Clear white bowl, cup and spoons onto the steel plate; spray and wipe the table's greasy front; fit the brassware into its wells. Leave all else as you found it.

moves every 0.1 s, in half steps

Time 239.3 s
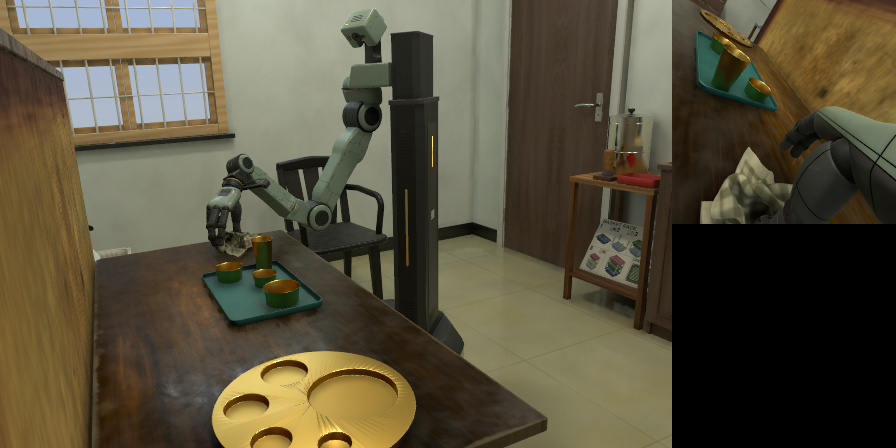C514 R414608622494597477475476406097t520495647i530612650m508612650r486548580e477613703

R500474500t500502501
R500456500t500504501
R500440500t500504501
R499430499
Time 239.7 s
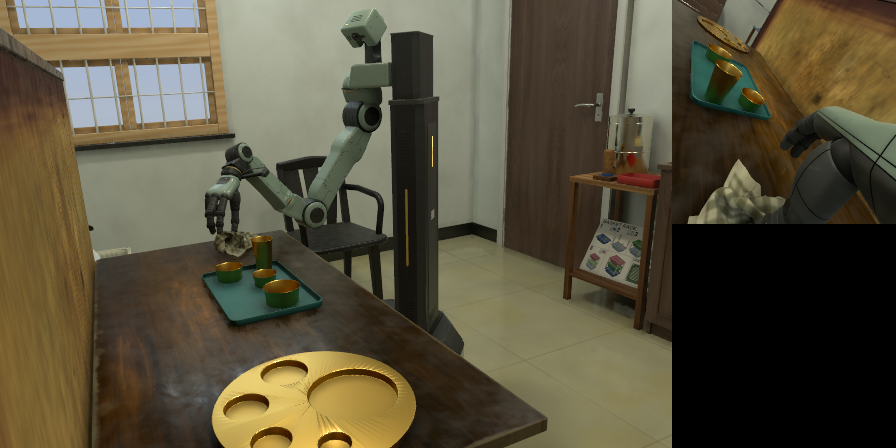C514 R414597622493597477475476406093t520499648i530612650m508612650r486548580e473610700

R496426496
R484428482
R469436469
R463450463
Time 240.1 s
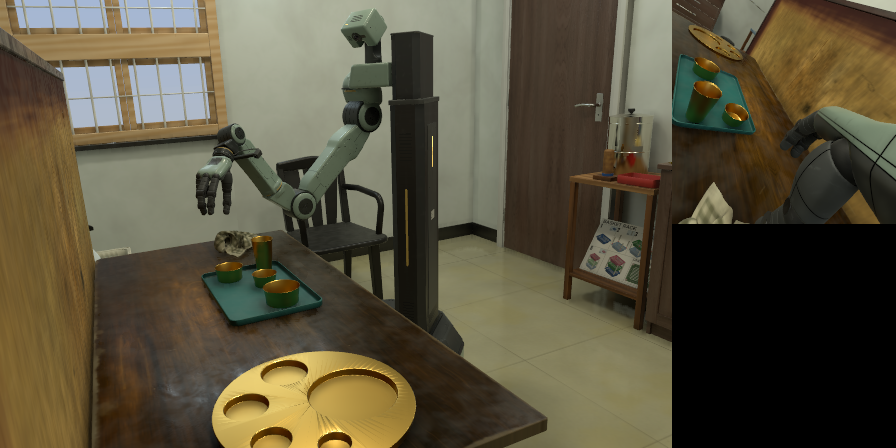C514 R410582617494597477475476406092t520500649i530612650m508612650r486548580e464600693

R463464463
R472476471
R482484481
R490492490
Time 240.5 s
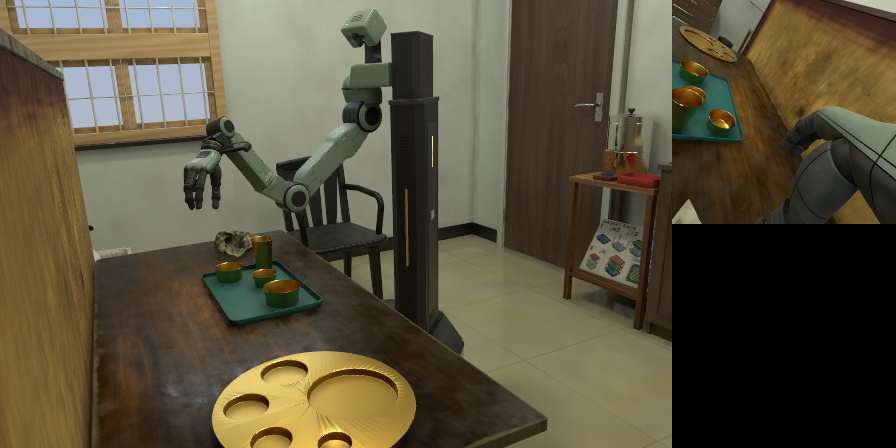C514 R404577611494597477475476406092t520500649i530612650m508612650r486548580e459592688

hold
hold
hold
B502500500
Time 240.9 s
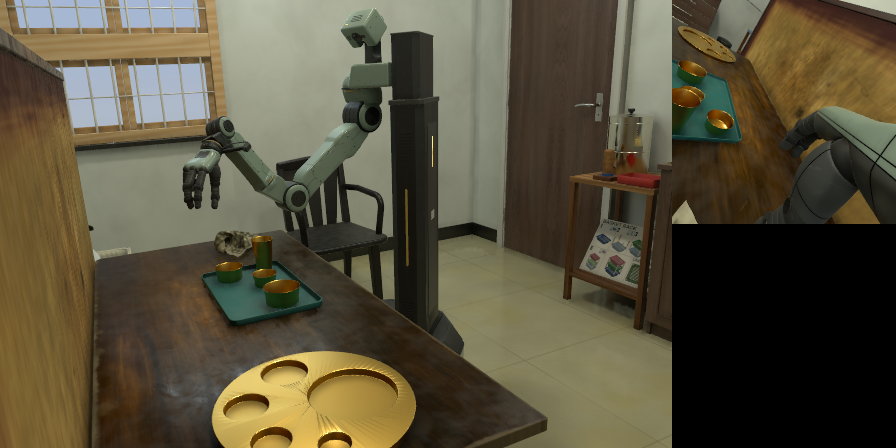C514 R404577611494597477475476406092t520500649i530612650m508612650r486548580e458591688

B509500498
B519500496
B530500494
B538500492
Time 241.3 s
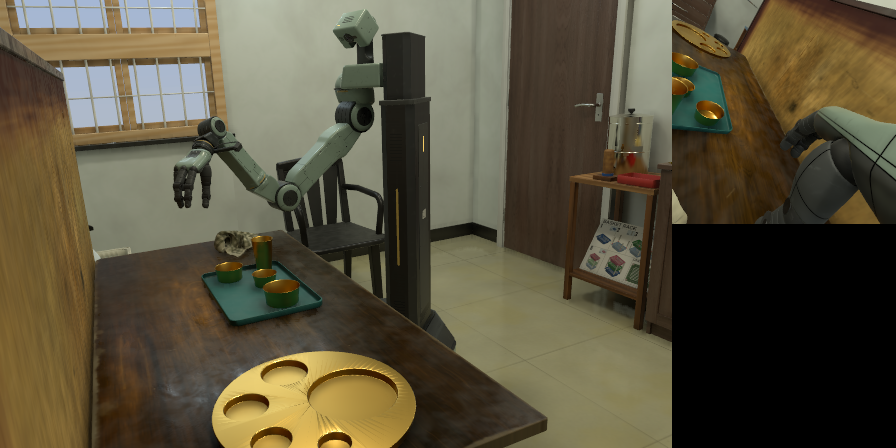C514 R396577615493597477474476406092t520500649i530612650m508612650r486548580e451592692

B545500491
B551499490
B555499489
B558499490
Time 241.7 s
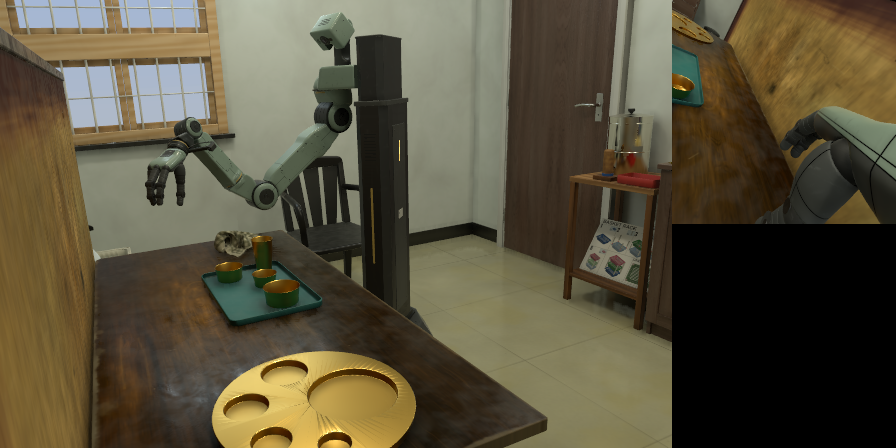C514 R369578631492597477471476407092t520500649i530612650m508612650r486548580e430592704

B558499490
B556499490
B553499491
B548500492
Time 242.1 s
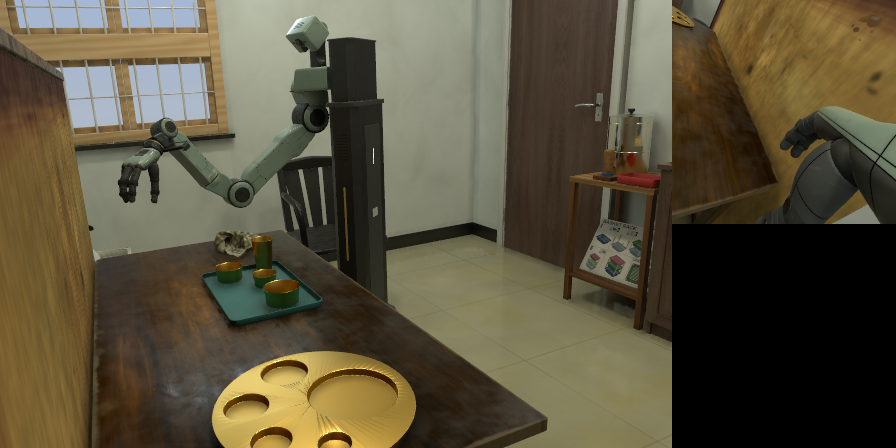C514 R343578647492597477468476408092t520500649i530612650m508612650r486548580e406592718

B542500494
B534500493
B524500494
B514500497
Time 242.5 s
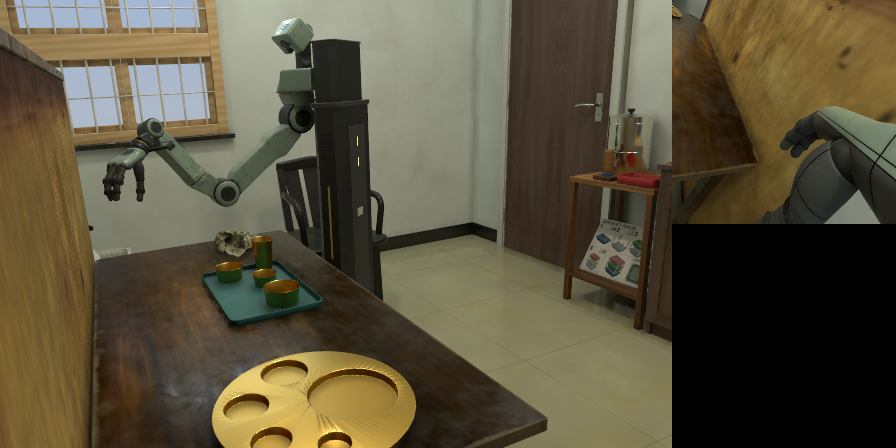C514 R329578655492597477466476409092t520500649i530612650m508612650r486548580e392592727

B505500500
B500500505
B500500512
B500500520
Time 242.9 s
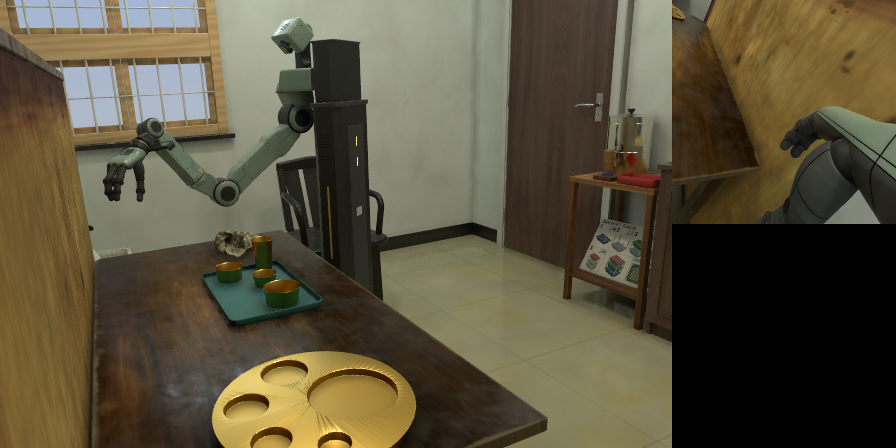C514 R332577652492597477468476408092t520500649i530612650m508612650r486548580e391592726

R500502500 B500500527
B501500534
R503498497 B501500540
B501500546
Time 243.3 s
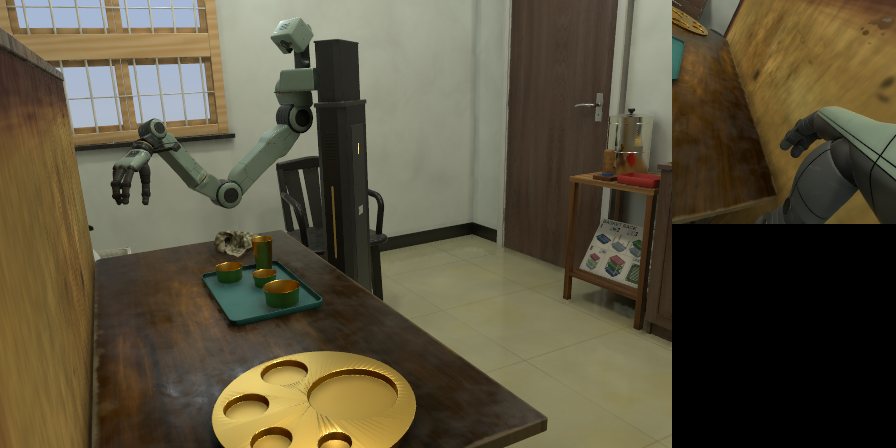C514 R344578636495597477479476405092t520500649i530612650m508612650r486548580e395592717

B501500551
B502500555
B502500559
R500500500 B501500562
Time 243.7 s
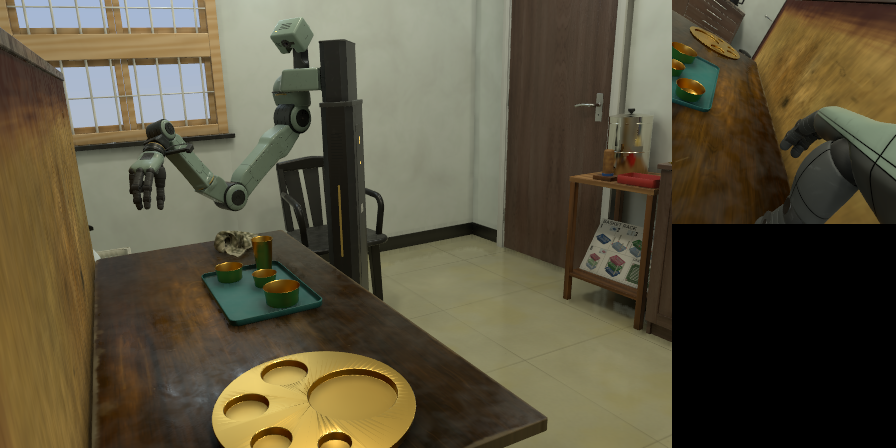C514 R367578615499597476496476403092t520500649i530612650m508612650r486548580e402592704

B501500564
B502500566
B502500567
B502500566
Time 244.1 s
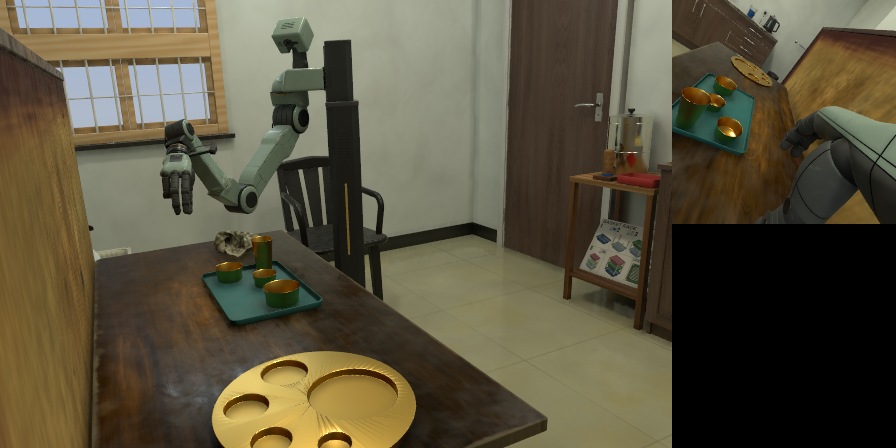C514 R398578595504597476515476404092t520500649i530612650m508612650r486548580e414592690

B502500564
B501500563
B501500560
B501500556
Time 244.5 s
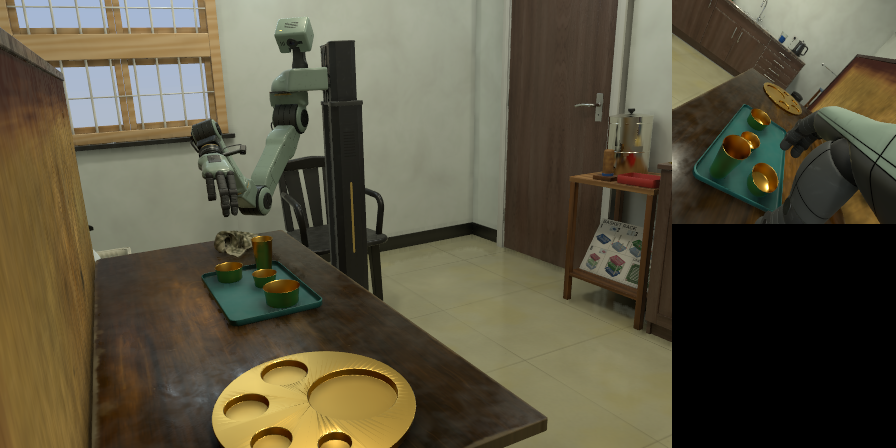C514 R430578583508597478533476409092t520500649i530612650m508612650r486548580e428592679

B502500552
B502500547
B501500542
B500500536
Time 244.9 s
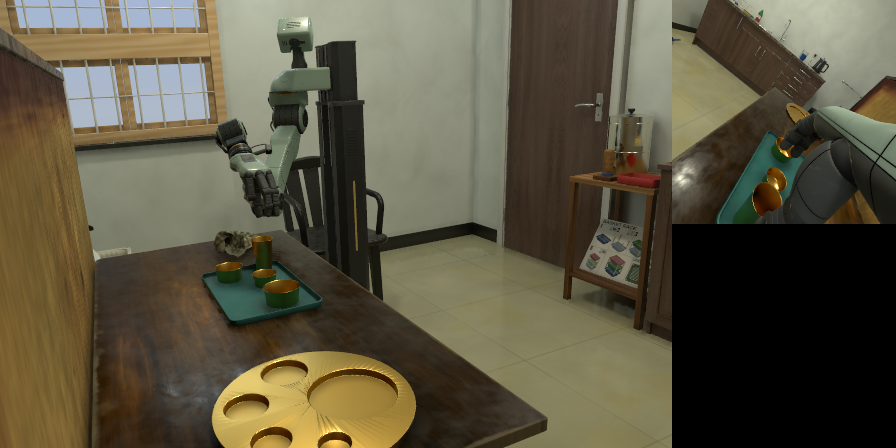C514 R454578578511597479546476414092t520500649i530612650m508612650r486548580e440592673

R500500502 B501500529
R498500502 B501500522
R496500500 B500500514
R496500500 B500500507
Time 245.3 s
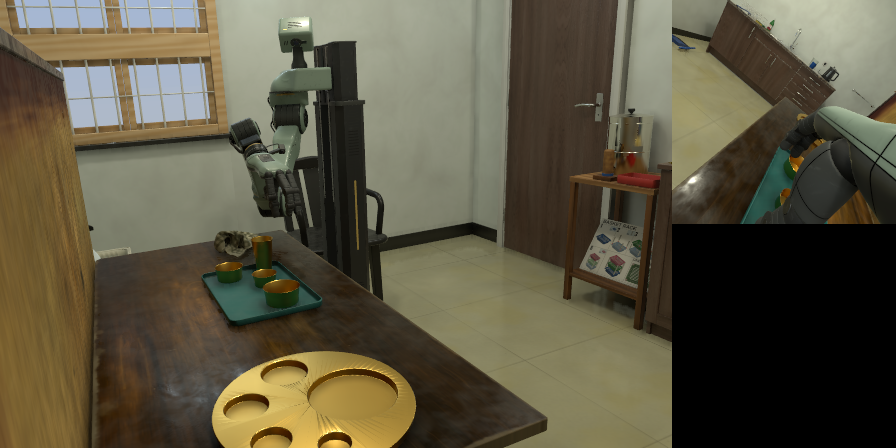C514 R465578578512597480551476417092t520500649i530612650m508612650r486548580e446592670

hold
hold
hold
hold
E497500
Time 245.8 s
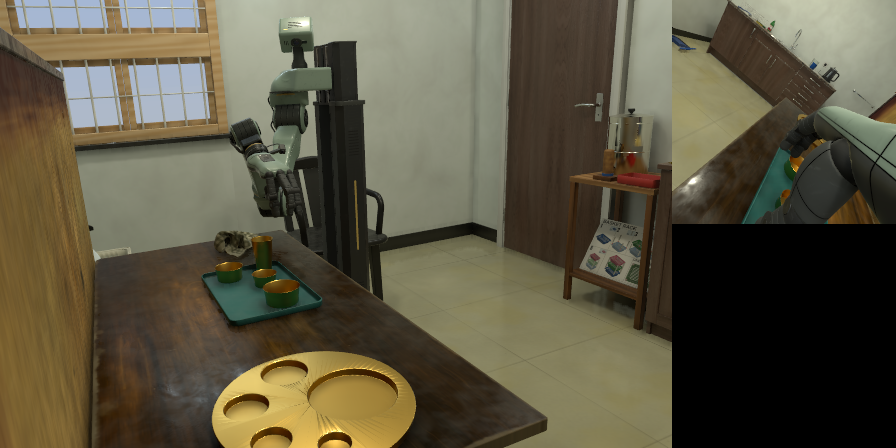C514 R465578578512597480551476417092t520500649i530612650m508612650r486548580e446592670

E479500
E449500
E417500
E396500
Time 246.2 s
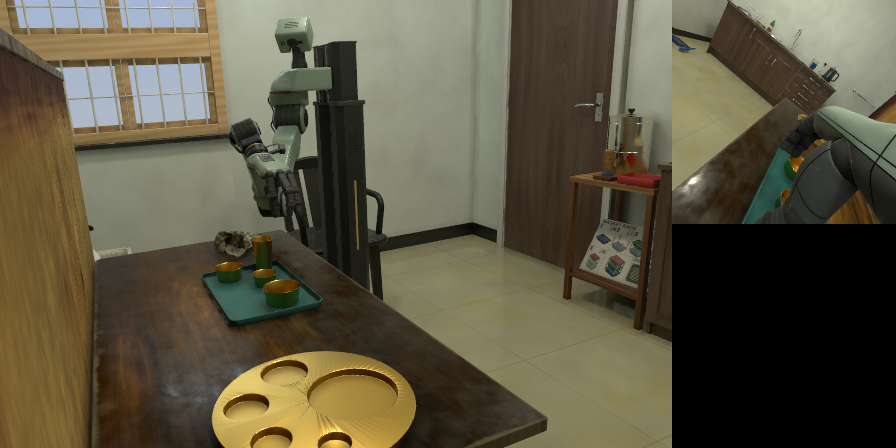C514 R465578578512597480551476417092t520500649i530612650m508612650r486548580e446592670

E393500
E409500
E441500
hold
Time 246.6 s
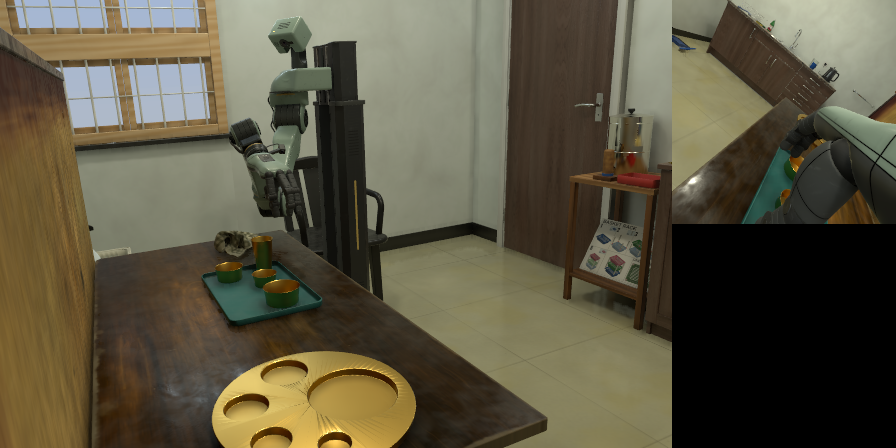C514 R465578578512597480551476417092t520500649i530612650m508612650r486548580e446592670

hold
hold
hold
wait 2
R500484500
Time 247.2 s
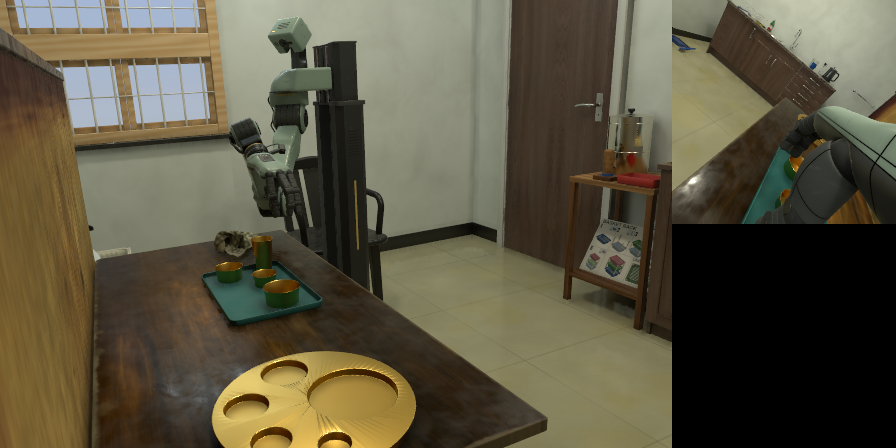C514 R465578578512597480551476417092t520500649i530612650m508612650r486548580e446592670

R500466500
R501444502
R500426503
R490412507500502503500
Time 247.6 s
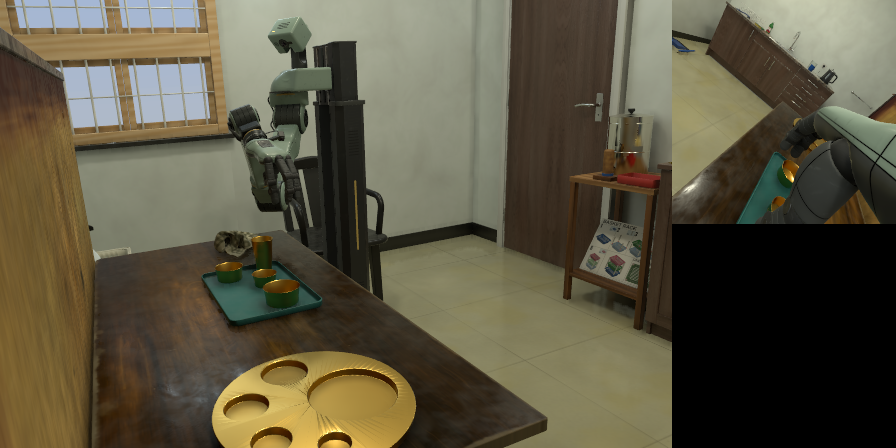C514 R465566578512597479551476417092t520500649i530612650m508612650r486548580e445585665

R476408515496506505500
R455424530493512510500
R436450544491516514500
R425480553489518515500
